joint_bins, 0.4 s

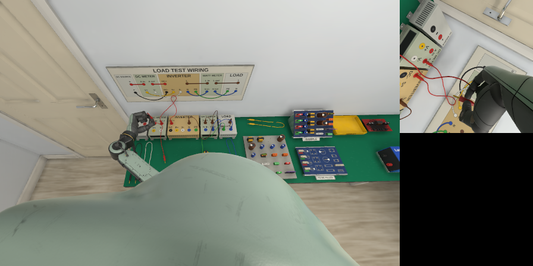R joints -68 12 82 -74 -69 -7, 500 396 274, 78 -60 -20, 59 80 -11, 0, tips 22 45 128, 25 67 131, 8 54 76, -14 52 67. Torso joints 841. Base. Head 15 61. Camera 93 17 1002, 46 12 -88, 26 -97 0

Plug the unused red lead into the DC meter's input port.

148 152 100 143 175 133 0 128 128 128 128 128 128 128 128 128 128 128 128 128 128 128 128 128 128
